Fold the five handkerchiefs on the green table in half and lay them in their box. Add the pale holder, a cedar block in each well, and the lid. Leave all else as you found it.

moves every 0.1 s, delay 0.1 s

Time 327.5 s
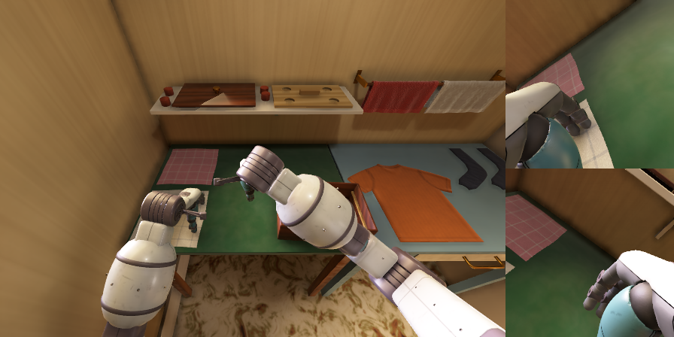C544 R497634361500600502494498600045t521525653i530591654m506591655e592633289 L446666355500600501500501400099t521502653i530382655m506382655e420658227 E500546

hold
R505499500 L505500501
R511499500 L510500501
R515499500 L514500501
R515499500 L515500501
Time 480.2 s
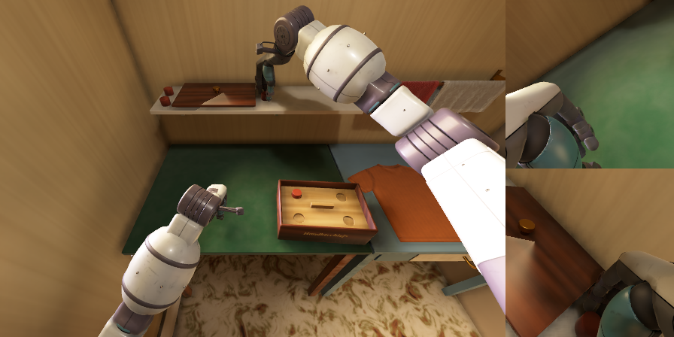C544 R512583438500600502465498594039t521529653i530589655m506588655e595564332 L471658353500600502505502400017t521461653i530424654m506423654e413655241 E500546

Rt500504500i500494500m500494500
Rt500504500i500494500m500494500
Rt500504500i500494500m500494500
Rt500501500i500499500m500499500
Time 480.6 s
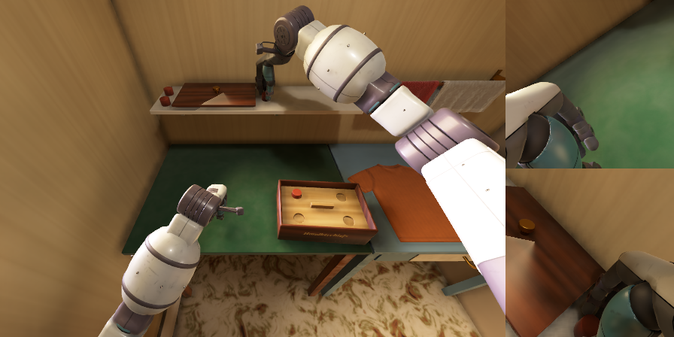C544 R512583438499600502465498594029t521532653i530582655m506582655e595564332 L471658353500600502505502400017t521461653i530424654m506423654e413655241 E500546

Rt501506499i500497499m500499499
Rt501511497i500495498m500498498
Rt501513497i500493498m501496498
Rt501511497
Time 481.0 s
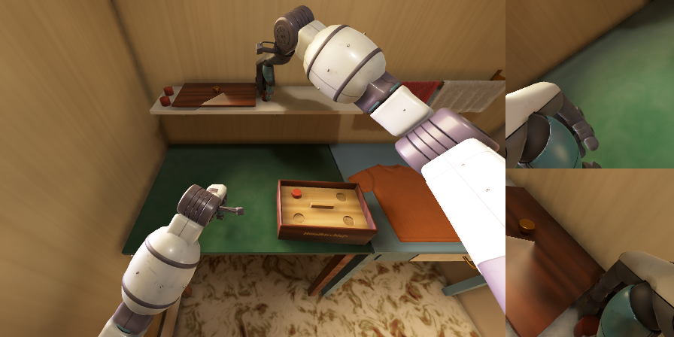C544 R512583438500600502465498594027t521533653i530580655m505581655e595564332 L471658353500600502505502400017t521461653i530424654m506423654e413655241 E500546

Rt501512497i499491497m500494498
hold
Ri499491498
hold
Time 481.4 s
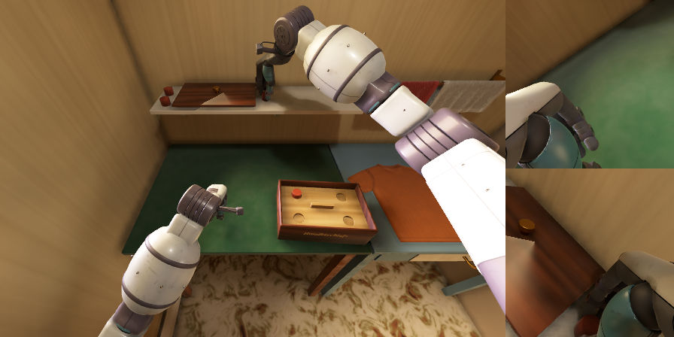C544 R512583438499600502465498594026t521534653i530580654m505580654e595564332 L471658353500600502505502400017t521461653i530424654m506423654e413655241 E500546

hold
R501490500
R502481499
R504475495500498500500
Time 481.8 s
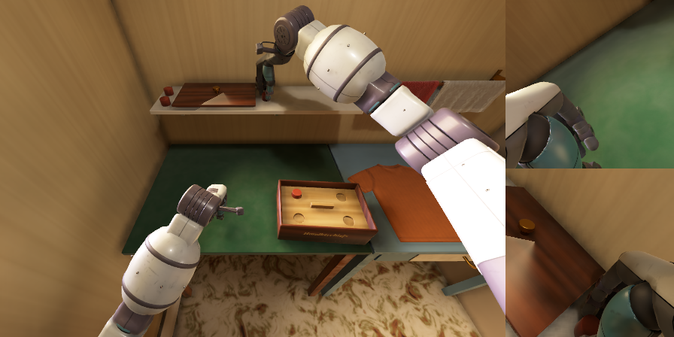C544 R512582438500600502465498594026t521534653i529580655m505580654e595563332 L471658353500600502505502400017t521461653i530424654m506423654e413655241 E500546

R508480489500496500500e512490496
R519484479500493500500
R528487468500490501500
R535493461499488501500
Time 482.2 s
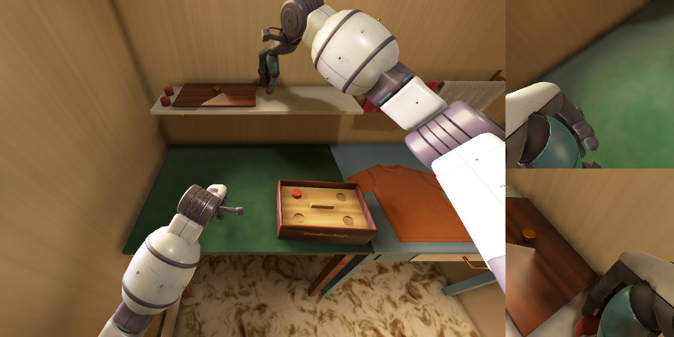C544 R516574434500600502460498592026t521534653i529580655m505580654e600560330 L471658353500600502505502400017t521461653i530424654m506423654e413655241 E500546

R535496459499488501500
R533499460499488500500
R530503461499489500500e539506473
R529505463499490500500e537505472
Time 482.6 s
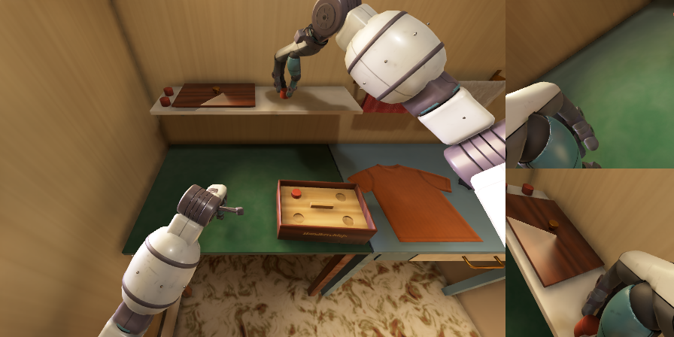C544 R529572418499600503446497584026t521534653i529580655m505580654e617564321 L471658353500600502505502400017t521461653i530424654m506423654e412655241 E500546

R529507463499490500500e536506471
R529509463499490501500
R529511463498490501500
R528511464498491500500
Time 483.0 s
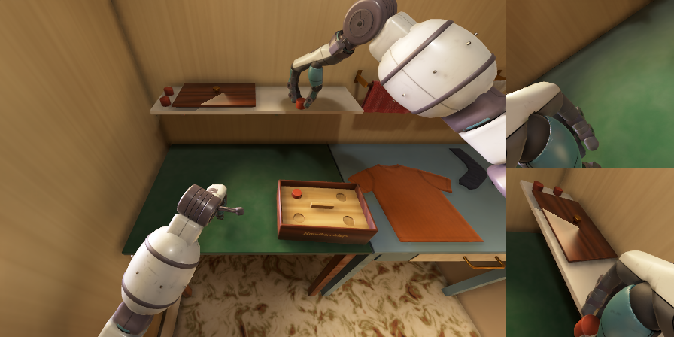C544 R541574403499600503435497576026t521534653i529580655m505580654e632566308 L471658353500600502505502400017t521461653i530424654m506423654e413655241 E500546

R527512465499491500500t500512497i500492498m501496499
R525516465499491500500
R525518466499490500500
R525522467499490500500
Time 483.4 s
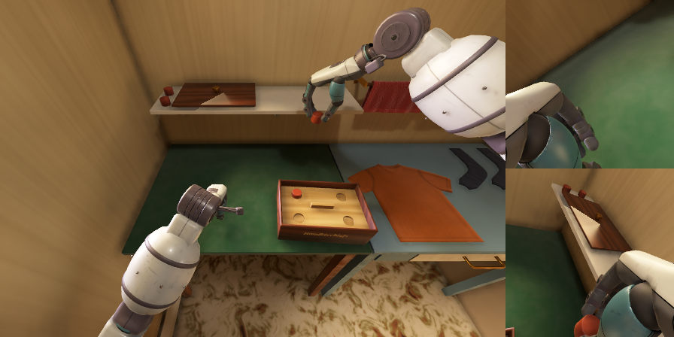C544 R552579389499600502426497567026t521534653i530580655m506580655e644568295 L471658353500600502505502400017t521461653i530424654m506423654e413655241 E500546

R525525467499491500500e525501462
R524528467499491501500e524499461
R523529468499491501500
R521531468499491500500
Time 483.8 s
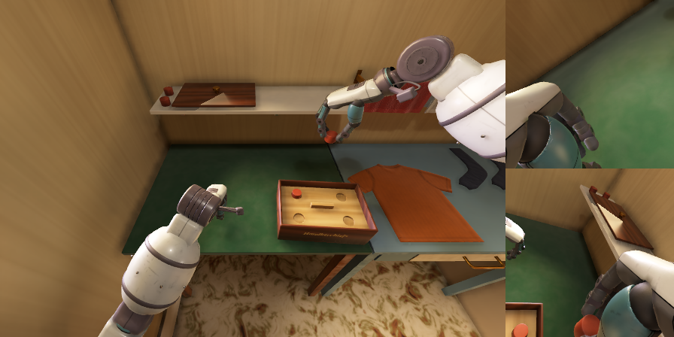C544 R561588375498600502418497557026t521534653i530580655m506581655e654569280 L471658353500600502505502400017t521461653i530424654m506423654e413655241 E500546

R520531469499491500500
R519531470499491500500
R519531470499491500500
R518531469499491500500
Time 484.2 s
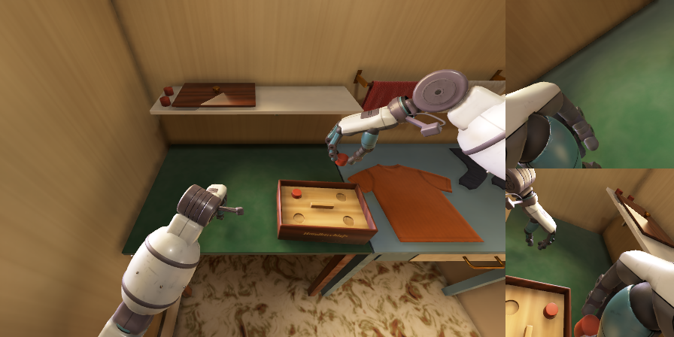C544 R570601363498600502411498546026t521534653i530580655m506581655e662568265 L471658353500600502505502400017t521461653i530424654m506423654e413655241 E500546

R518532468499490500500
R517533469499490500500
R516535470499491500500
R513536473499492500500
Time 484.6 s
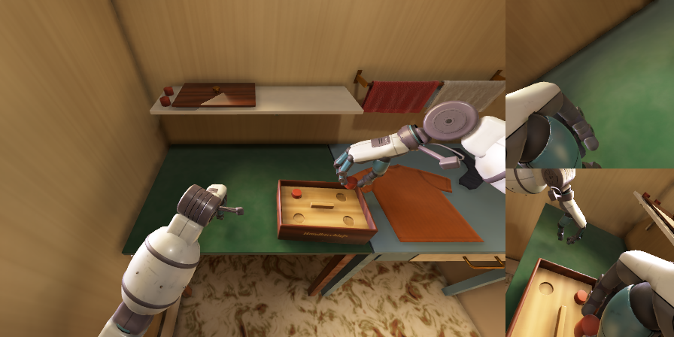C544 R577614350498600501406498533026t521534653i530580655m506581655e667565252 L471658353500600502505502400017t521461653i530424654m506423654e413655241 E500546

R511537477500493501500
R508537484500495500500
R506536489500496500500
R503531493e499504499
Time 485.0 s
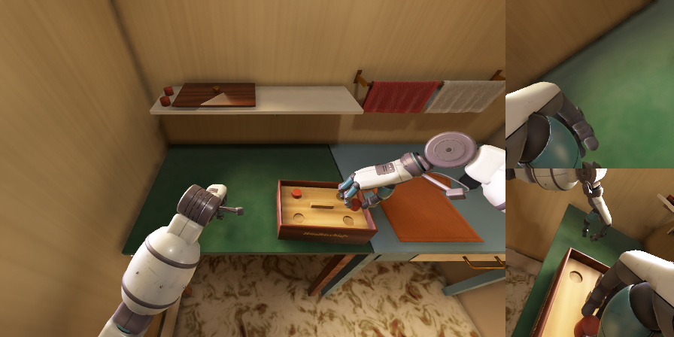C544 R581629341498600501403498524026t521534653i530580655m506581655e669563244 L471658353500600502505502400017t521461653i530424654m506423654e413655241 E500546

R502524495e499502500
R501513498e499501501
hold
hold
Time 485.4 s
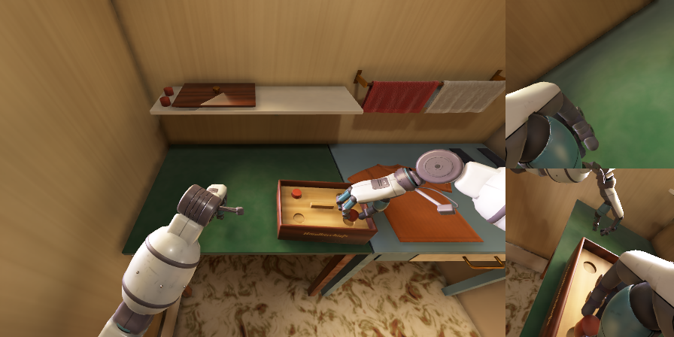C544 R582639339498600501402498522026t521534653i530580655m506581655e669564244 L471658353500600502505502400017t521461653i530424654m506423654e413655241 E500546

hold
Rt502512497
hold
R501502501
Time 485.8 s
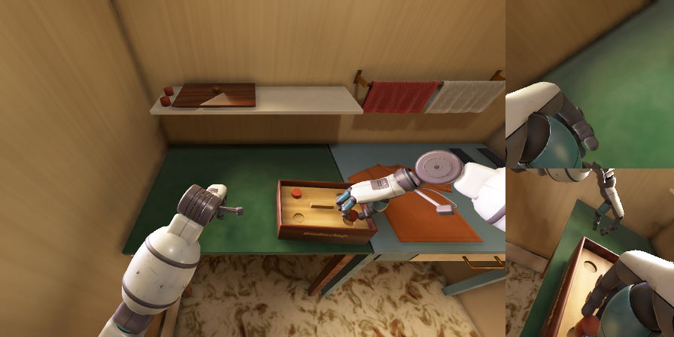C544 R582639339498600501403498522026t521534653i530580655m506581655e669564244 L471658353500600502505502400017t521461653i530424654m506423654e413655241 E500546

R501504501
R501506501
R501507500
R500509500
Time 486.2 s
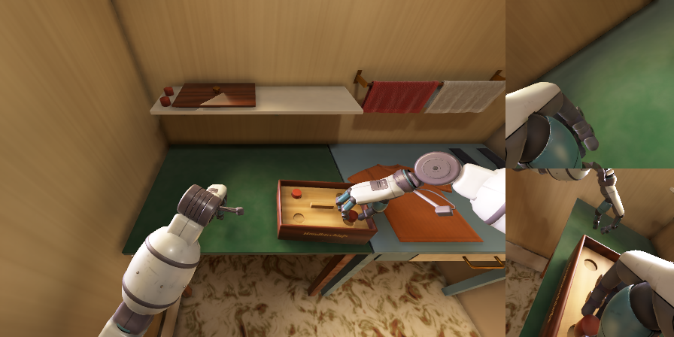C544 R583641339498600501403498522026t521534653i530580655m506581655e668565244 L471658353500600502505502400017t521461653i530424654m506423654e413655241 E500546

R500510500
R500510500
R500509500
R500507500
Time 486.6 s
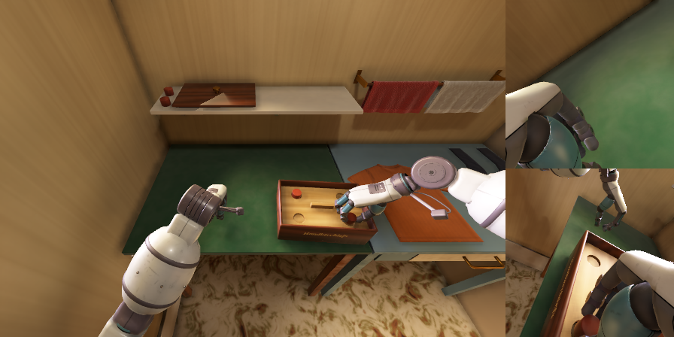C544 R583645339498600501403498522026t521534653i530580655m506581655e668566244 L471658353500600502505502400017t521461653i530424654m506423654e413655241 E500546

R500505500
R500503500
hold
hold
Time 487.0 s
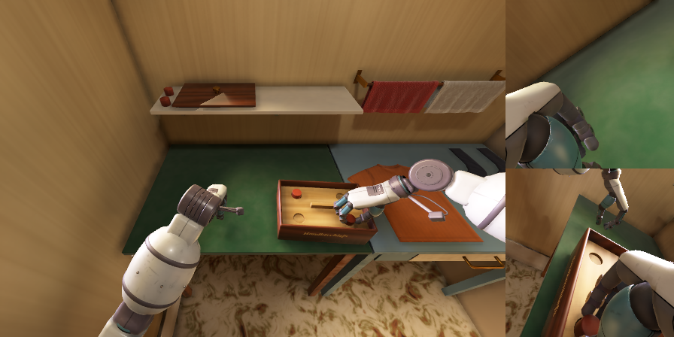C544 R583647339498600501403498522026t521534653i530580655m506581655e668567244 L471658353500600502505502400017t521461653i530424654m506423654e413655241 E500546

hold
Rt501506499i500496499m500498499
Rt500501500i500499500m500499500
Rt500499500i500501500m500501500
Rm500501500
Rt500499500i500501500m500501500
